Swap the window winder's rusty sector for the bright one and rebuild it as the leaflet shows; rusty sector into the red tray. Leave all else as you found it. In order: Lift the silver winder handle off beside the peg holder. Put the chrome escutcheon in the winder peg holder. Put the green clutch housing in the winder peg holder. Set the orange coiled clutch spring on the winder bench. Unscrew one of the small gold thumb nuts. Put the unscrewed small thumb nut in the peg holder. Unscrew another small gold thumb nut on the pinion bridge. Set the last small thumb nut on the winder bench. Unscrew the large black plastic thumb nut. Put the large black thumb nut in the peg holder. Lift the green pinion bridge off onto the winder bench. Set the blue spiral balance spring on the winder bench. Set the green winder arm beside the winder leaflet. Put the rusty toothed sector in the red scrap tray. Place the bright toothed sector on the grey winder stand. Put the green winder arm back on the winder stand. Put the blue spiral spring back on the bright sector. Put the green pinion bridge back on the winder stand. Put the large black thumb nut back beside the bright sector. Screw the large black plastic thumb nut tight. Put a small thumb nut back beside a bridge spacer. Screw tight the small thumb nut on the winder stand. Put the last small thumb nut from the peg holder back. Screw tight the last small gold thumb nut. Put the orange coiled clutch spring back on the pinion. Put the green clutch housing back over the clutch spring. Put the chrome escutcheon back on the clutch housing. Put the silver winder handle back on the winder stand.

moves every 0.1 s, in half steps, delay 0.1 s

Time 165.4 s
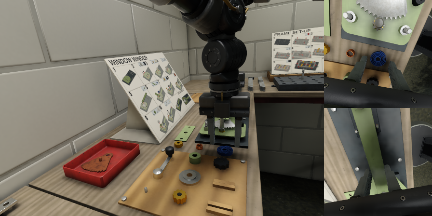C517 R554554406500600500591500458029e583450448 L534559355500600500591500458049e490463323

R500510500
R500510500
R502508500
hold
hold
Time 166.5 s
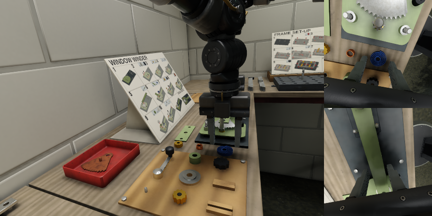C517 R554557406500600500591500458040e583453448 L534559355500600500591500458049e490463323

L500512500
L500524500
L500528500
L500522502
L502514500
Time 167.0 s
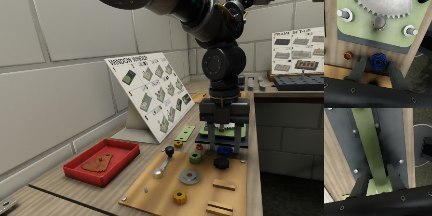C517 R554557406500600500591500458040e583453448 L534564355500600500591500458049e490467323

hold
L500500500
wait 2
L500500500500500500460
L500500500500500500460
L500500500500500500460
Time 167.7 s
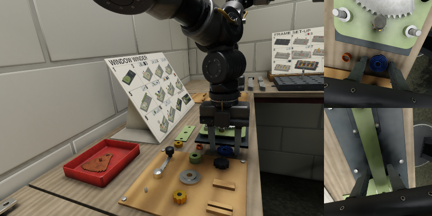C517 R554557406500600500591500458040e582453448 L534565355500600500591500458048e490469324

L500498500500500500460
L500498500500500500490
L500500500500500500490
L500500500500500500490
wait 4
R503484505500498500540 L500482500
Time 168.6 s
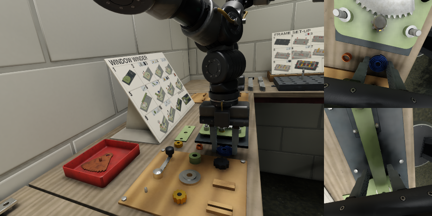C517 R554557406500600500591500458040e583453448 L534565355500600500591500458038e490468323

R509468514500498500540 L502460500
R520456537500500500540 L503434505
R530454560500500500540 L507420514
R538454578500500500530 L516422540
R542456585e579460549 L526436567e537442547
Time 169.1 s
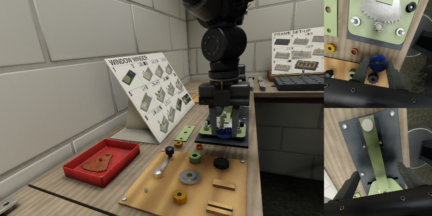C517 R558548416500600500591500459092e590446454 L535551357500600500591500458038e491459323

R542458587 L532456587e547458564
R542456587 L534468594
R542456585 L536474596
R542456585 L534478594e565466568
R540456585 L530496585e564474563
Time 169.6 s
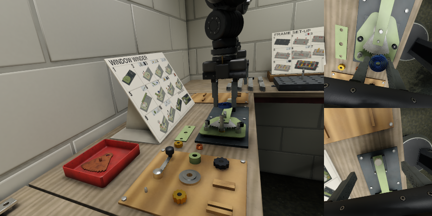C517 R569537438500600500591500459100e612437466 L543541380500600499591499458038e502449338

R540458585e582488527 L525516571
R539460581e578502526 L515534542
R533464573 L505538515
R525472553 L498528500
R517482533 L497516495
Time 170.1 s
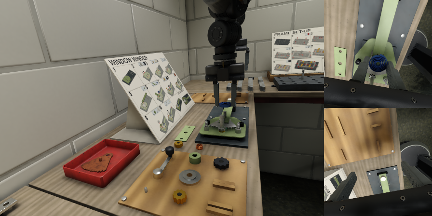C517 R578527459500600500591500459100e633435473 L547547392500600500591500458038e512449350

R509490516 L498510498
R503496507 L500508500
R500500502500502500500
hold
hold
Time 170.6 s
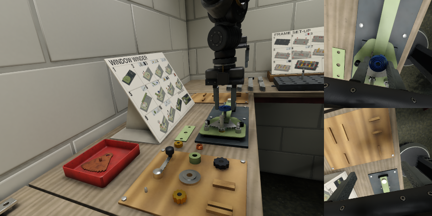C517 R580525462500600500591500458100e636434474 L547549392500600500591500458038e512452350

L500500498
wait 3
L500502500
L500506500
L500508500
L500508500
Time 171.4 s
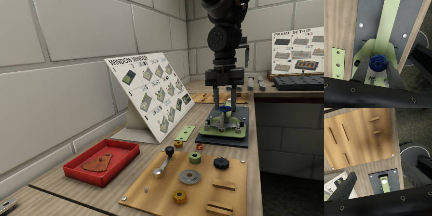C517 R580525462500600500591500458100e636434474 L547549392500600500591500458038e512452350

L500508498
L500510498
L500510500
L500512500
L500510500
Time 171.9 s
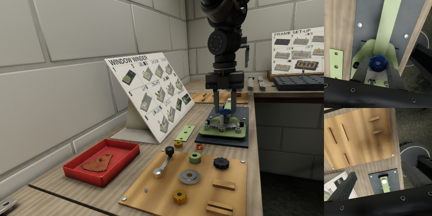C517 R580525462500600500591500458100e636434474 L547552392500600500591500458038e512454351

L500508500
L500506500
L500506498
L500506498
L500504500
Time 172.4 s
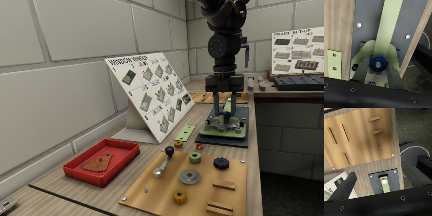C517 R580525462500600500591500458100e636434474 L547554392500600500591500458038e512456351

L500506500
L500508500
L500508500
hold
hold
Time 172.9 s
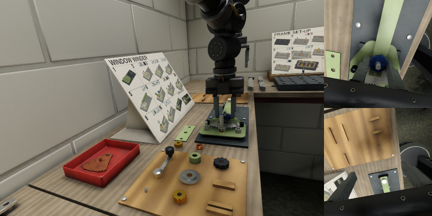C517 R580525462500600500591500458100e636434474 L547556392500600500591500458038e512458351

L500502500500500500511
hold
hold
L500500500
hold
hold
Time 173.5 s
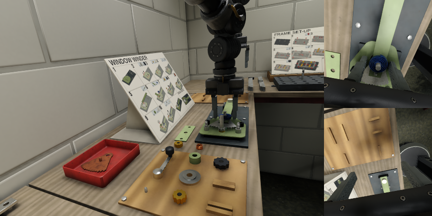C517 R580525462500600500591500458100e636434474 L547556392500600500591500458049e512458352

L500482498
L496464499
L480450498
L460450495
L434480491500498500500e473474465
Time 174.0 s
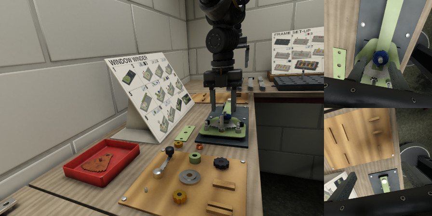C517 R580525462500600500591500458100e636434474 L545549392500600500591500458049e511453350

L416514491e469500466
L404536491
L408540492
L416542491
L428538492
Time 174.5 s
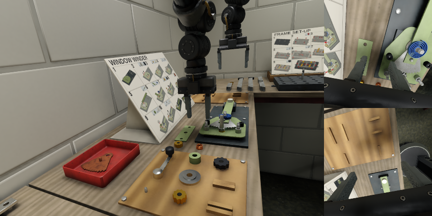C517 R580525462500600500591500458100e636434474 L523554389500600500591499458049e503454341

L450534493
L470526495
L490516500
hold
hold
